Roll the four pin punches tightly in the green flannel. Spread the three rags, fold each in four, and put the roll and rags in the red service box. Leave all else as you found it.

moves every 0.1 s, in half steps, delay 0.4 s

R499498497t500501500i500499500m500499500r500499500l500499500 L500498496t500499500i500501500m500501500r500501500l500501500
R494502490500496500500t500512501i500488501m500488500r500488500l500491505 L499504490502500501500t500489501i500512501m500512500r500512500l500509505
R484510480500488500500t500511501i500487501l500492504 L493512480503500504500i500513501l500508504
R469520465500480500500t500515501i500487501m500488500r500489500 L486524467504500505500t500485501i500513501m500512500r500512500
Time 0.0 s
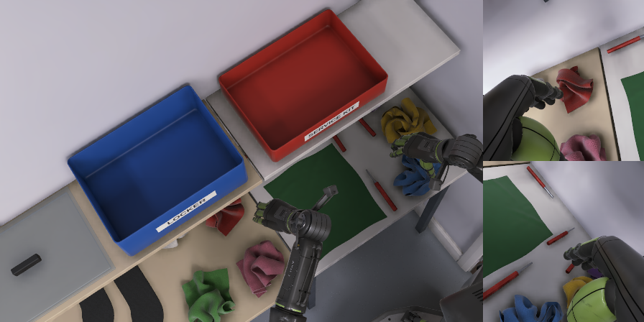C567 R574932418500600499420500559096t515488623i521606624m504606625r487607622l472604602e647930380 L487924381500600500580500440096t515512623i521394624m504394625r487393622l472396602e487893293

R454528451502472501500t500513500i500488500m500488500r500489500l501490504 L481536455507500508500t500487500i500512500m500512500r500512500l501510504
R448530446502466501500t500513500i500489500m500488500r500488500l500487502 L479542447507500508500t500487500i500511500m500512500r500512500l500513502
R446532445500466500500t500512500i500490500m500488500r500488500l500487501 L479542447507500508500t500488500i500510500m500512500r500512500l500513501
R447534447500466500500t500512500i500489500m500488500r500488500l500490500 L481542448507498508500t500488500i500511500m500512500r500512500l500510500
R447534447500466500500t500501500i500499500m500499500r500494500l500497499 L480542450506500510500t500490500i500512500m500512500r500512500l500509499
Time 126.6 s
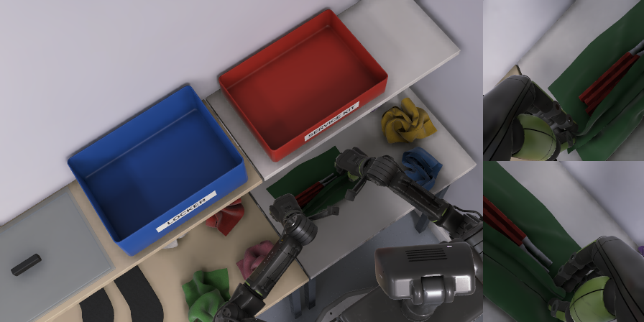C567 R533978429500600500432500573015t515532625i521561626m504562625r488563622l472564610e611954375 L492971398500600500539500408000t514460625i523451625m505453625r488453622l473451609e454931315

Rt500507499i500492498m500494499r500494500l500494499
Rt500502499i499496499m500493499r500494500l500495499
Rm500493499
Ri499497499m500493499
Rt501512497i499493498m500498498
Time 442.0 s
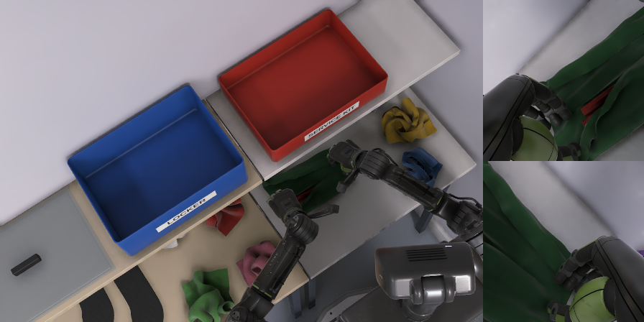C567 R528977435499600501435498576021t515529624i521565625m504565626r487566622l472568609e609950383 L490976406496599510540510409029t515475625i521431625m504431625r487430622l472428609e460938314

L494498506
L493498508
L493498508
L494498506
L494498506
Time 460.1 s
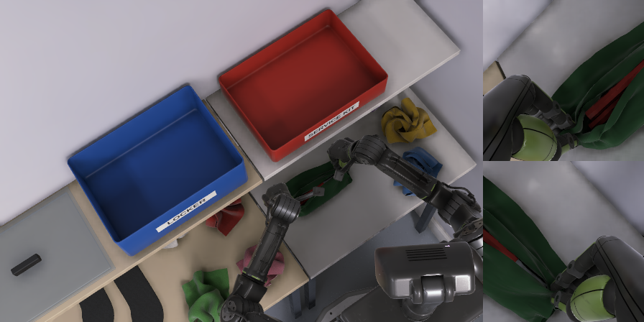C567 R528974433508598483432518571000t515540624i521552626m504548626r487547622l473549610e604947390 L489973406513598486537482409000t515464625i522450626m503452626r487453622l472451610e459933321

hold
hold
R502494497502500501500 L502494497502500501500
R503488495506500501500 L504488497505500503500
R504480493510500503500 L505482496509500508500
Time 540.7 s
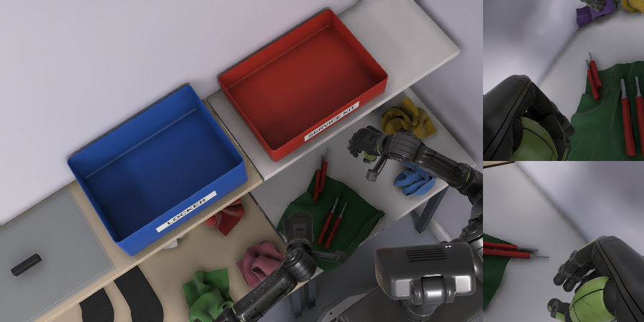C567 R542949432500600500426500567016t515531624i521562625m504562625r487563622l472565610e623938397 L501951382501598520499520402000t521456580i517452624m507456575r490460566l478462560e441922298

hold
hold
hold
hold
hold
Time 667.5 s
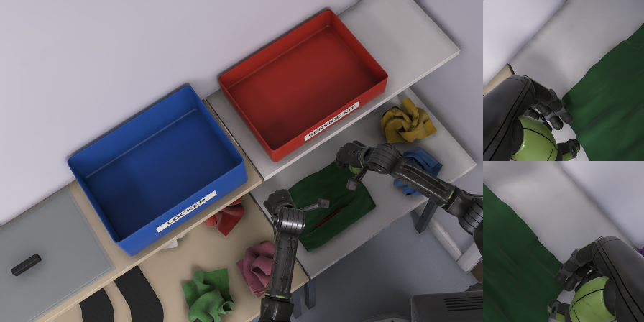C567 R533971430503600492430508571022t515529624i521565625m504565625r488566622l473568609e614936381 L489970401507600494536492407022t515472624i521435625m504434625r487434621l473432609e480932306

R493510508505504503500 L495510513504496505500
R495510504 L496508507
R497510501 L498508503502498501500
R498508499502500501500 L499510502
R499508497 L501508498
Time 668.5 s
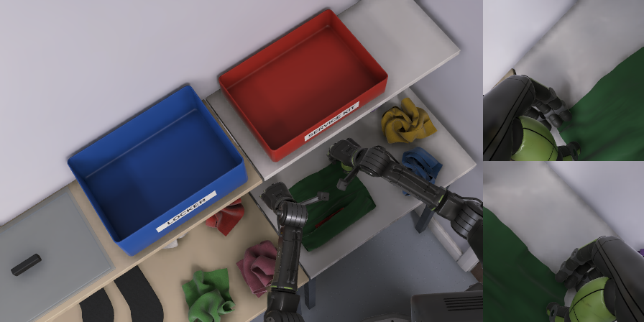C567 R528978436499600500435500576025t515527624i521567625m504567625r488568622l473569609e610938379 L486976410500600499542500409026t515474624i521433625m504432625r487432622l473430609e485931311

hold
L500498496
hold
R502496497
L499496497
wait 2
L501498498
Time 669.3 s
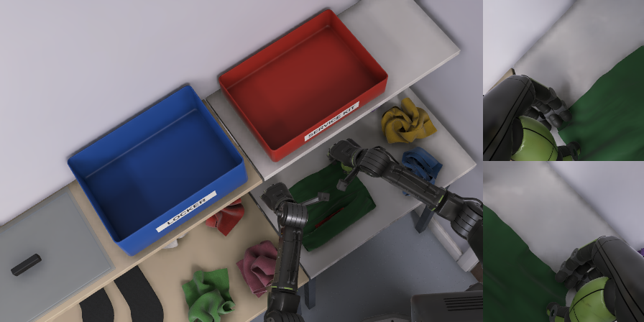C567 R528978436499600500435500576025t515527624i521567625m504567625r488568622l473569609e610938379 L486977410500600500542500409026t515474624i521433625m504432625r487432622l473430609e485932311

R499500497 L501500498
R499502497 L501502498
R499502497 L499504497
R499502497 L499504497
R501502498 L500504496
R501504498 L500504496500500500500
hold
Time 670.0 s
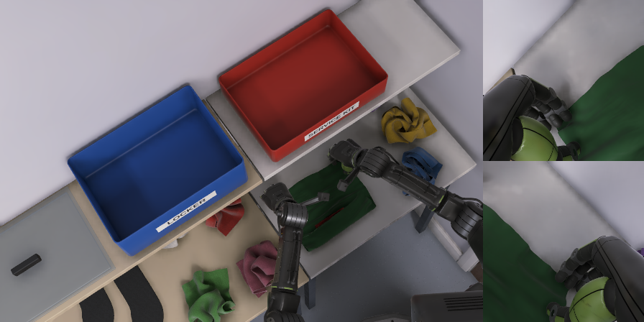C567 R528978436499600500435500576025t515527624i521567625m504567625r488568622l473569609e610938379 L486977410500600500542500409026t515474624i521433625m504432625r487432622l473430609e485932311

hold
Rt500504500i500497500m500496500r500495500l500495500 Lt500495500i500504500m500504500r500505500l500505500
L501506498
Rt500505500i500497500m500496500r500495500l500495500 Li500504500m500504500r500505500
Rt500504500i500497500m500496500r500495500l500495500 Lt500496500i500504500m500504500r500505500l500504500
Ri500497500m500496500r500495500l500495500 L500504496i500504500m500504500r500505500l500504500
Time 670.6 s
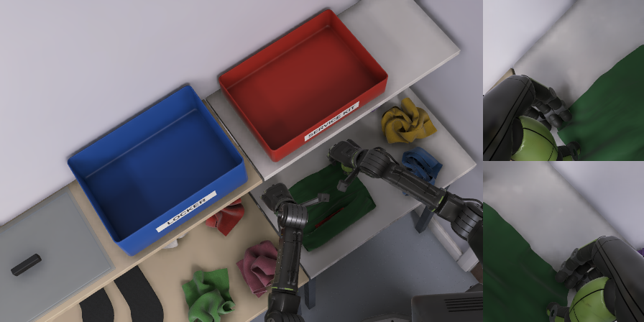C567 R528979436499600500435499576025t515527624i521567625m504567625r488568622l473569609e610938378 L486977410500600500542501409026t515474624i521433625m504433625r487432622l473430609e485932311

R500504500t500504500i500497500m500496500r500495500l500495500 Lt500496500i500504500m500504500r500505500l500504500
Rt500504500i500497500m500496500r500495500l500495500 L497504496t500496500i500504500m500504500r500505500l500504500
Rt500504500i500497500m500496500r500495500l500495500 Lt500496500i500504500m500504500r500505500l500504500
Rt500504500i500496500m500496500r500495500l500495500 Lt500496500i500504500m500504500r500505500l500504500
Rt500504500m500496500r500495500l500495500 Lt500496500i500504500m500504500r500505500l500504500
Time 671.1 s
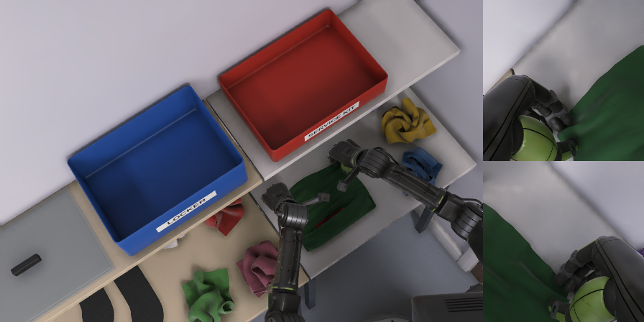C567 R528979436499600500435499576015t515532624i521563625m504561625r488560622l473562609e609938378 L486977410500600500542500409014t515468624i521439625m504439625r487440622l473437609e486932311

R502506497t500504500i500496500m500496500r500495500l500495500 L499506497t500496500i500504500m500504500r500505500l500504500
Rt500504500i500496500m500495500r500495500l500495500 Lt500495500i500504500m500504500r500505500l500504500
Rt500504500m500496500r500496500 Lt500495500i500504500m500504500r500504500l500504500
R501504498t500505500i500496500m500495500 L500504496t500494500i500505500m500505500l500504500
Rt500506500i500496500m500495500 Lt500498499i500506499m500506500l500504500
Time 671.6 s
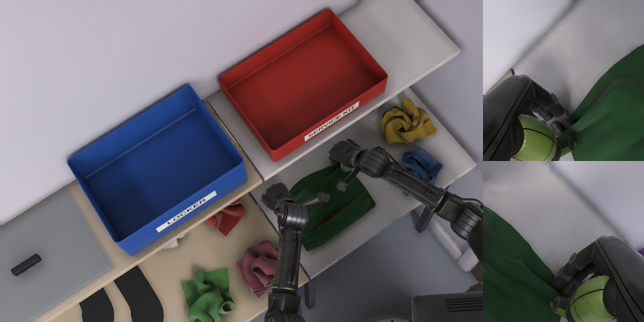C567 R528979436499600500434499576005t515537624i521558625m504555625r488553622l472554609e609938379 L486977410500600500542500409003t515463624i521445625m504445625r487448622l473443609e485932311

Rt500503500i500495500 Lt501495499i500504499m500502499l500504500
Rt501502499i500494499m500499499 Lt502484495i499509497m501504498
Rt501504499m500498499 L498506495t503472489i499513494m501506496l500501500
Rt501516494i500493497m500495497 Lt504465484i498517492m501509495
Rt503527490i499489495m501492496
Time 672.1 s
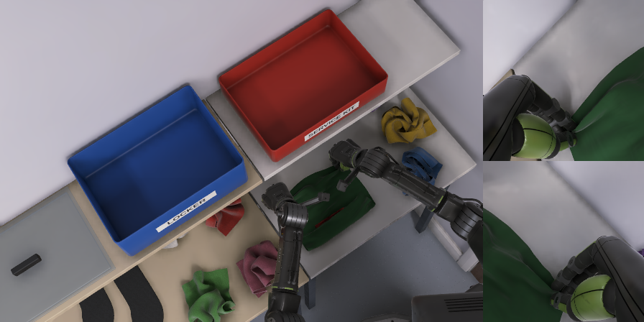C567 R528979436499600500434499576000t515539625i521554626m504551626r488547622l472549609e609938379 L486977410500600500542500409000t514462626i521447626m504448626r487453622l473448609e485932311

Rt504534485i498484493m501490495
Rt504533485
Li496517493
Ri494486493
Rt503531486m502490495
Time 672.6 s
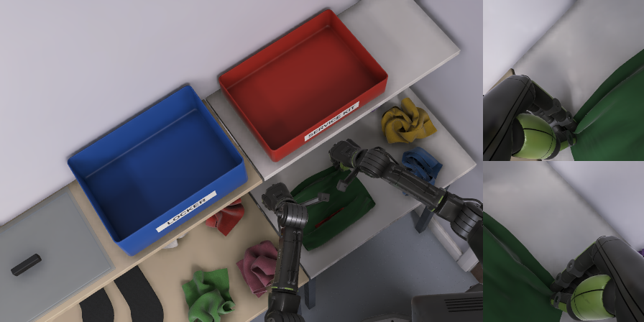C567 R528979436499600500434499576000t515539625i521551626m504550626r488547622l472549609e609938379 L486977410500600500542500409000t515461625i523449626m504449626r487453622l473451609e485932311

Ri492487494
hold
Ri493484493m503491496
Rt504527487i499479492
hold
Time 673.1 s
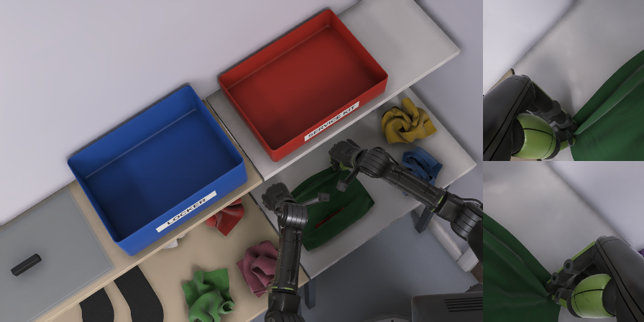C567 R528979436499600500434499576000t516545624i528550625m502548625r488547622l472549609e609938378 L486977410500600500542500409000t514461625i523450626m504449626r487453622l473451609e485932311

hold
hold
Ri498479491
R502504497
hold
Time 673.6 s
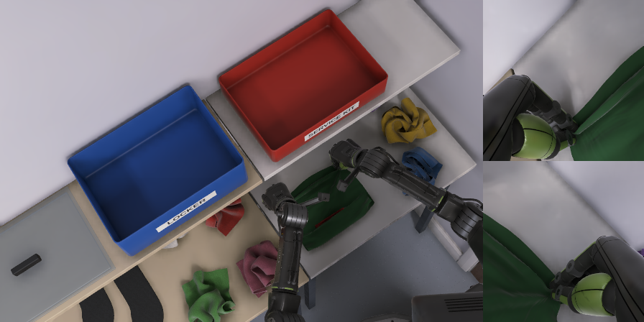C567 R528979436499600501435499576000t516546625i522555627m504549626r488547622l472549609e609938379 L486977410500600500542500409000t514461625i523449626m504449626r487453622l473451609e485932311

hold
R500502500 L497504498502500501500
R499500502502500501500 L496502500
R500496504503500502500 L492498502503500502500
R498492508503500502500 L491494504505500503500
R497490510503500502500 L490492506505500503500
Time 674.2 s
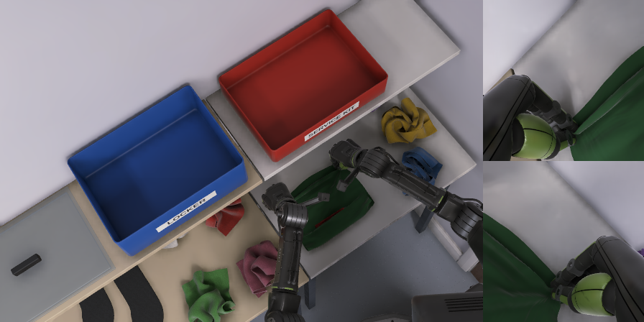C567 R528979436499600501435499576000t517546624i522556627m504549626r488547622l472549609e609938379 L486977410500600500542500409000t514461625i523449626m504449626r487453622l473451609e485932311

R498488508505500503500 L493488505505500503500
R499488506 L494488503
R500492504503500502500 L495492502503500502500
hold
L497498498
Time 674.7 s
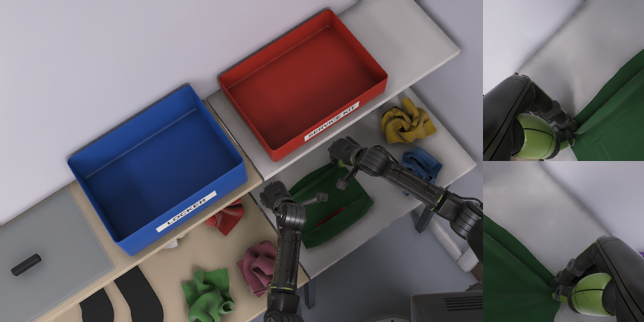C567 R527978439497600503434496575000t517546624i522556627m504549626r488547622l472549609e609938379 L484976412498600504542505409000t514461625i523449626m504449626r487453622l473451609e485932311

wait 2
R499496502 L498498499
R497496505 L496498503
R493498508502500501500 L494498506502498501500
R492498509 L493498508
R492496509502500501500 L492496509504500500500
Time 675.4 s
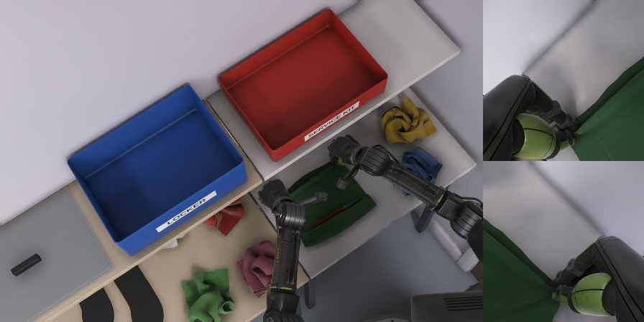C567 R527976440496600505434494575000t517546624i522556627m504549626r488547622l472549609e609937379 L483975413497600506541507409000t514461625i523449626m504449626r487453622l473451609e485932311

R491496511503500502500 L492496509
R490496510 L493498508502500501500
R491496509502502501500 L495496509502500501500
R493498508 L496498507502500501500
R494498506501500503500 L498498503
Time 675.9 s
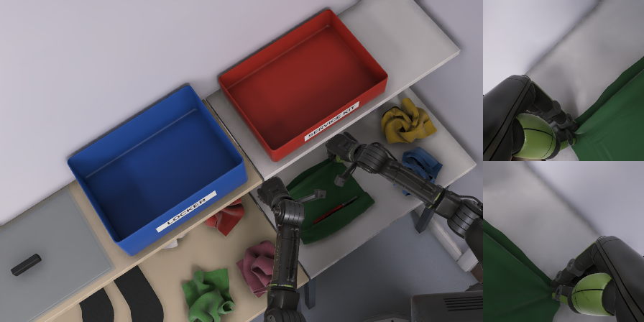C567 R525976442495600506435493575000t517546624i522556627m504549626r488547622l472549609e607936380 L482975415497600508542509410000t514461625i523449626m504449626r487453622l473451609e486931312

L499498502502500501500
hold
hold
hold
B503500500
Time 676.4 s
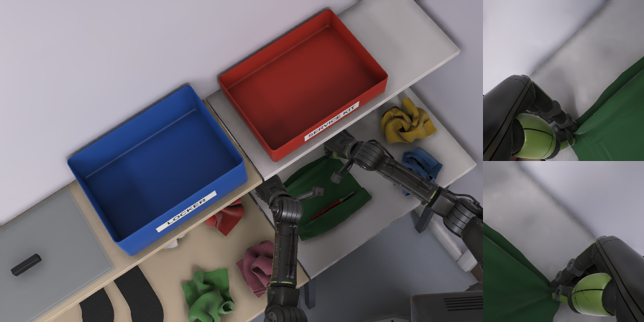C567 R523976445494600507435490576000t517546624i522556627m504549626r488547622l472549609e604935380 L480975418496600509542510410000t514461625i523449626m504449626r487453622l473451609e486929314

B513500500
B526500500
B534500500
B533500500
B525500500
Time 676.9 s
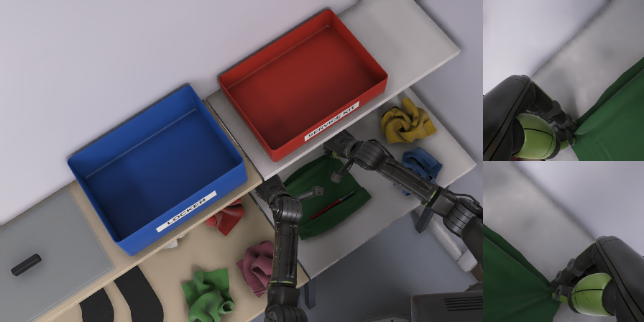C567 R522976446493599507435490576000t517546624i522556627m504549626r488547622l472549609e604935381 L480974419495599510542511410000t514461625i523449626m504449626r487453622l473451609e486929315

B512500500
hold
hold
hold
hold
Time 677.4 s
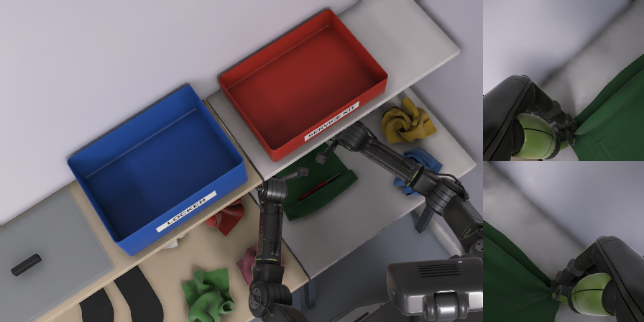C567 R513977460494600507435491576000t517546624i522556627m504549626r488547622l472549609e596935394 L471976433496600509542510410000t514461625i523449626m504449626r487453622l473451609e478929328

hold
hold
hold
L501494494
hold
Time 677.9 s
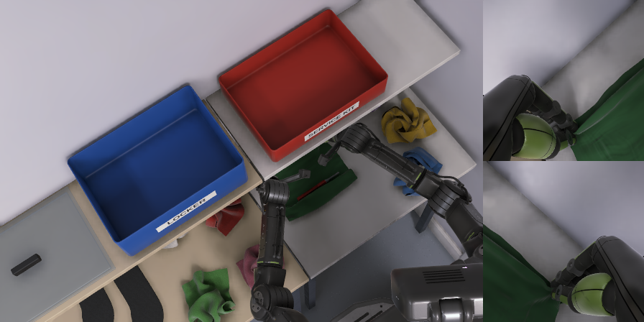C567 R514976458493600507435490576000t517546624i522556627m504549626r488547622l472549609e596935394 L472975431495599510542511410000t514460625i523449626m504449626r487453622l473451609e478929328

hold
R500490496 L502490497
R502478492502498501500 L503480495502502501500
R506468490505498503500 L506468490503502502500
R510462487505498503500 L509462484505502503500
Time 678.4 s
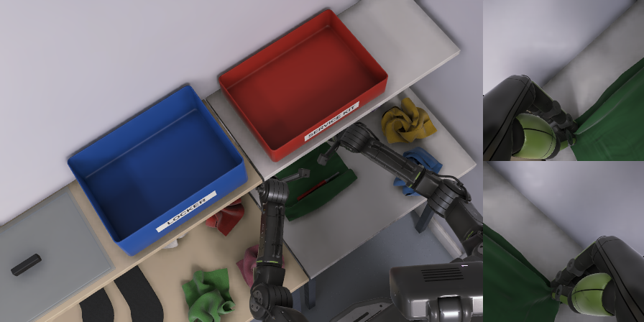C567 R514976458493600507435490576000t517546624i522556627m504549626r488547622l472549609e596935394 L472975431495599510542511410000t514460625i523449626m504449626r487453622l473451609e477929328

R512460484504498505500 L509460484506502501500
R511460481504498505500 L510460483506502501500
R512462479505498503500 L511462481505500503500
R513464477505500503500 L513464477505500503500
R515468477504500505500 L514466476505500503500
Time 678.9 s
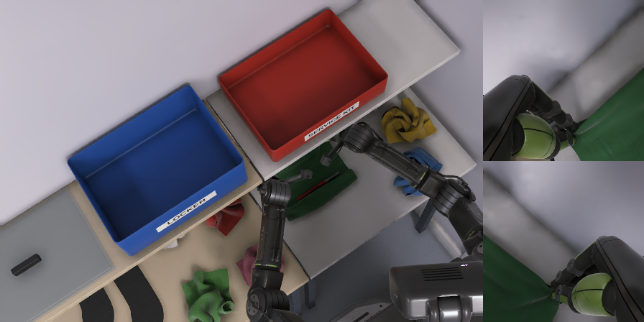C567 R515969457491599510434486574000t517546624i522556627m504549626r488547622l472549609e599936394 L473968429494599513540514410000t514460625i523449626m504449626r487453622l473451609e475930325

R516468475504500505500 L515468474505500503500
R516470472504500505500 L516470472506500501500
R517472470504500505500 L517472470506500501500
R519476467505500503500 L518476469505500503500
R520478468505500503500 L520478468505500503500
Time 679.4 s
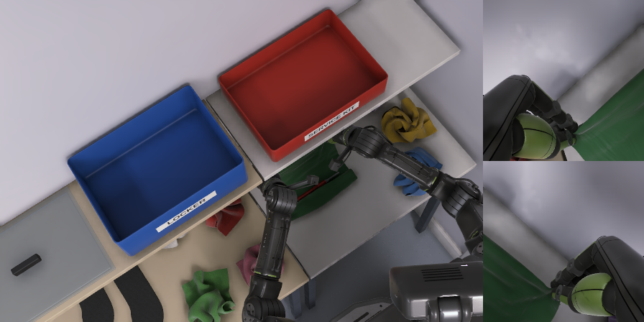C567 R518960451487598514435480573000t517546624i522556627m504549626r488547622l472549609e605937393 L477958424492598518540520410000t514460625i523449626m504449626r487453622l473451609e472932320

R520482468504500505500 L521482466505500503500e491508479
R520484465504500505500 L521482466505500503500
R522486464506500506500 L520486465505500503500
R522490464507498504500 L521490463508500502500
R521492462505498503500 L523492463508500502500
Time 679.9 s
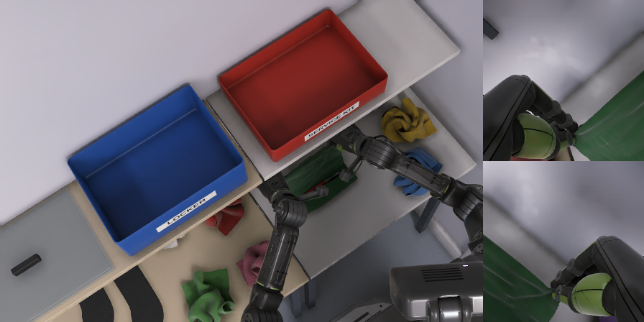C567 R523954444483597519436475572000t517546624i522556627m504549626r488547622l472549609e613940390 L481952417490597523539525412000t514460625i523449626m504449626r487453622l473451609e471935315

R522494464504500505500 L522494464505500503500
R517496470 L517496470503500502500
R512496479503500502500 L512496479503500502500
R507498488 L507498488
hold
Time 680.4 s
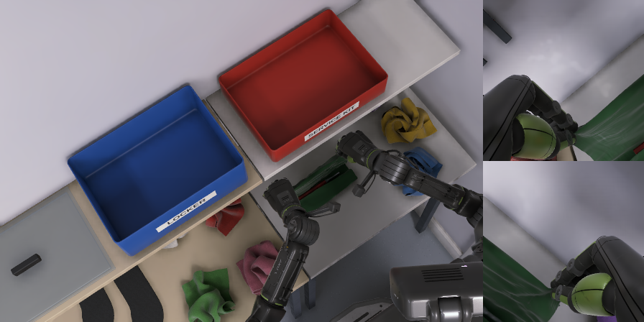C567 R529951434479595524437468570000t517546625i522556627m504549626r488547622l472549609e621943385 L488949407487595530538532414000t514460625i523449626m504449626r487453622l473451609e470939308

hold
hold
hold
hold
hold
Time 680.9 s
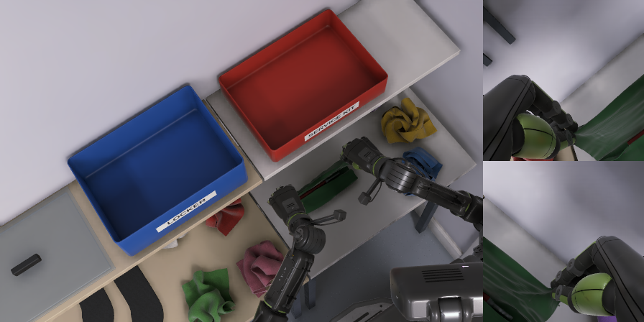C567 R532950430477594526437466570000t517546625i522556627m504549626r488547622l472549609e625944381 L490949404486594532538535414000t514460625i523449626m504449626r487453622l473451609e471941304

R499494497 L501494498
R500492496 L502492497
R502490497 L501490494
R503488495 L501488494
R503486495 L501486494
R503486495 L503486495
R501486494 L503486495
R501486494 L503488495
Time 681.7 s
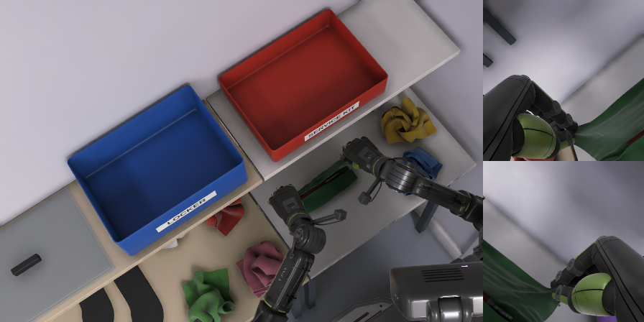C567 R532950430477594526437466570000t517546625i522556627m504549626r488547622l472549609e625944382 L490948403486594532538534414000t514460625i523449626m504449626r487453622l473451609e471941305

R501488494 L502490497
R502492497 L500492496
L500494496
hold
hold
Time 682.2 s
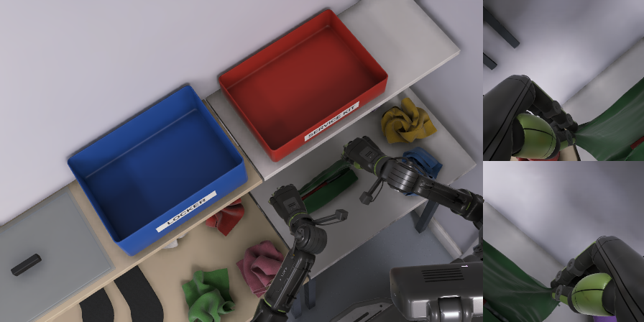C567 R532947429477594526437466570000t517546625i522556627m504549626r488547622l472549609e625943382 L491945402486594532538535414000t514460625i523449626m504449626r487453622l473451609e470940306

hold
hold
R497496501 L498496503498500499500
R494494506498500499500 L493494508
R490494513 L490494513
R488492518498500499500 L488494518e490486513
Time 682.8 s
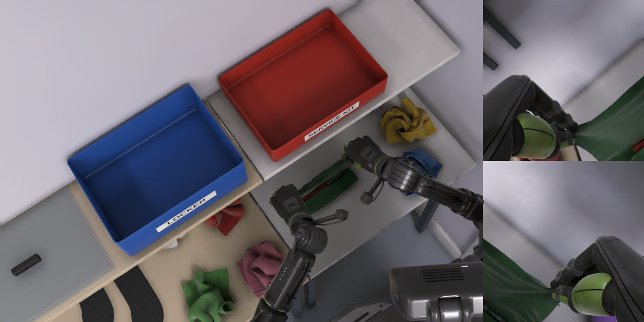C567 R533946429477594526437466570000t517546625i522556627m504549626r488547622l472549609e625943383 L491944402486594531538534414000t514460625i523449626m504449626r487453622l473451609e470940306

R487492520 L487492520498502499500e491484516
R485492519 L485492519
R486494517498500499500 L485492519498500499500
R488494518 L488494518
R487494520 L487494520
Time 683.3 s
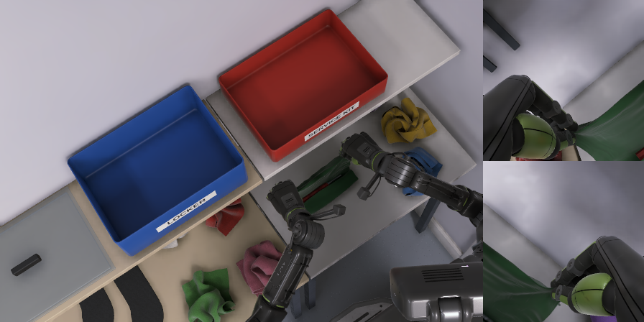C567 R531945432478594525437467570000t517546625i522556627m504549626r488547622l472549609e622942385 L490944405486594531538533414000t514460625i523449626m504449626r487453622l473451609e470938308

R487494520501500498500 L486496517499500497500
R489496515499500497500 L488496514
R492496509 L492496509500500500500
R496496503
L500496500
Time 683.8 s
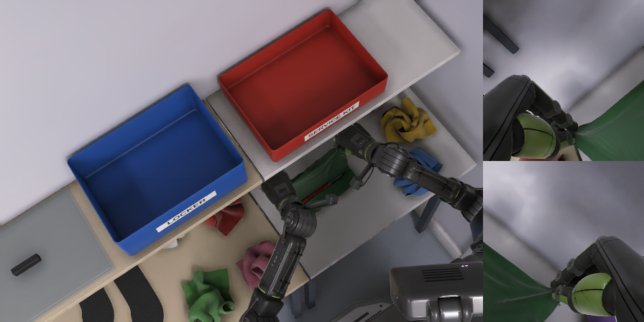C567 R527944438479595523437469571000t517546625i522556627m504549626r488547622l472549609e617940388 L486942411487595529538532413000t514460625i523449626m504449626r487453622l473451609e469935313

L499496497
hold
hold
hold
hold
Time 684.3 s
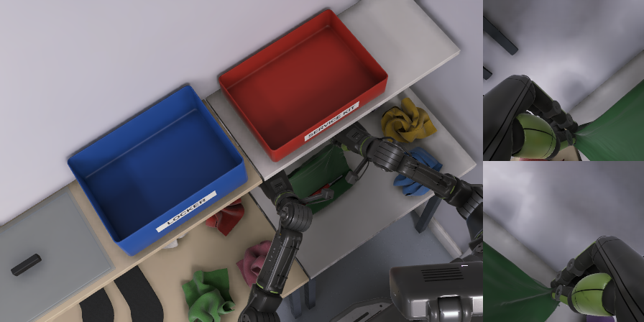C567 R525944441480595523436470571000t517546625i522556627m504549626r488547622l472549609e615939390 L483942414488595528538531413000t514460625i523449626m504449626r487453622l473451609e469934314

R504496493 L504498493
R507496488 L507496488
R510494483502500501500 L510494483502500501500
R512494479503500502500 L512494479
R513496477e522502494 L513496477502500501500
R513494477501500503500 L513496477502500501500
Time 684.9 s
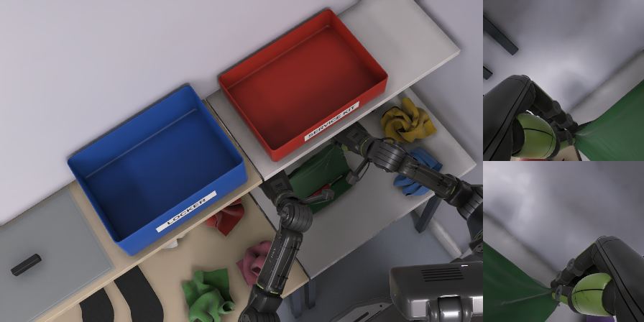C567 R525944440480595523437470571000t517546625i522556627m504549626r488547622l472549609e615939390 L484942414488595528538531413000t514460625i523449626m504449626r487453622l473451609e469934314

R513496477501500503500 L513496477502500501500
R514496478502500501500 L513494477502500501500
R514496478502500501500 L513496477502498501500
R513498477502500501500 L513498477503498502500
R513498477503500502500 L513500477
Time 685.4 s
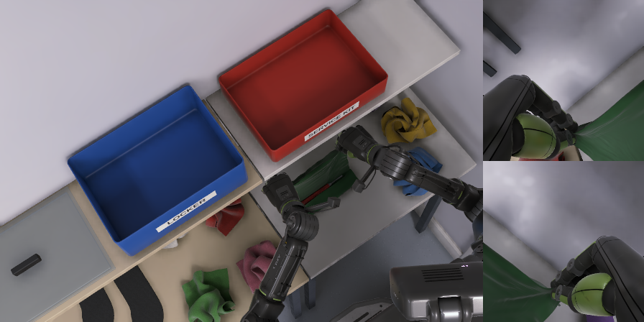C567 R529943435478594524437467571000t517546625i522556627m504549626r488547622l472549609e619940388 L487941408487595530538533413000t514460625i523449626m504449626r487453622l473451609e469936311

R513500477 L511500476502500501500e494504485
R513502477502498501500 L514502476502500501500
R513502477502500501500 L513502477
R513502477503500504500 L513502477503500502500
R513502477 L513502477
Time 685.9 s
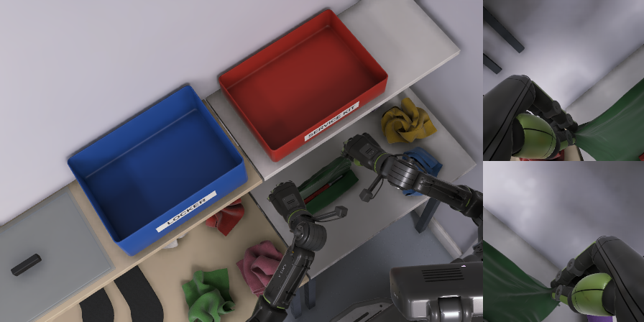C567 R532943430476594526438465570000t517546625i522556627m504549626r488547622l472549609e624942385 L491941403486594532538535414000t514460625i523449626m504449626r487453622l473451609e470939308

R513502477502500501500 L513502477502500501500
R512502479502500501500 L512502479502500501500
R510502483502500501500 L510502483
R508500486502500501500 L508500486502500501500
hold
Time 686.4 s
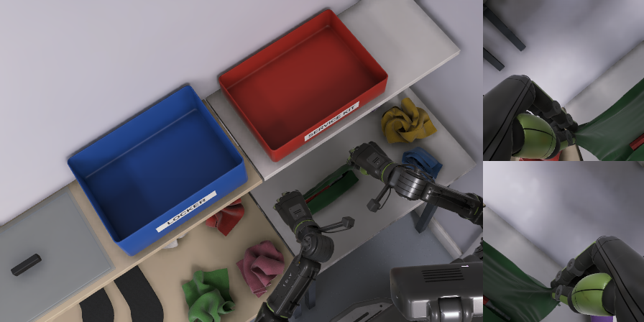C567 R536944425475593527438463569000t517546625i522556627m504549626r488547622l472549609e630943380 L494942398485593534538537415000t514460625i523449626m504449626r487453622l473451609e470941304

hold
hold
hold
hold
hold
